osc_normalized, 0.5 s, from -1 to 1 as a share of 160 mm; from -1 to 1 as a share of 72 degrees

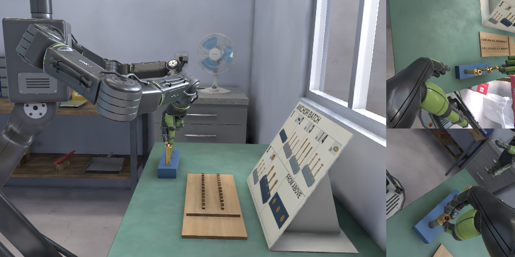R 404 -132 124, -3 3 -100, -9 100 3, 11, tips 14 34 124, 24 63 125, 7 59 125, -10 42 56, -22 42 51. L 467 183 189, -65 -67 -36, -68 31 66, 96, tips 15 12 123, 21 -106 124, 4 -106 125, -13 -107 122, -28 -104 102. Base. Camera 186 -1312 441, 24 94 -23, 97 -24 2

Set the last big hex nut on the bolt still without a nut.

[0.009, 0.007, -0.016, 0.000, 0.000, 0.000, 1.00, 0.008, 0.039, -0.013, -0.005, -0.020, -0.011, -0.004, -0.018, -0.009, 0.000, 0.000, 0.000, 0.000, 0.000, 0.000, 0.000, 0.000, 0.000, 0.000, 0.000, 0.000, -1.00, 0.000, 0.000, 0.000, 0.000, 0.000, 0.000, 0.000, 0.000, 0.000, 0.000, 0.000, 0.000, 0.000, 0.000, 0.000, 0.000, 0.000, 0.000]
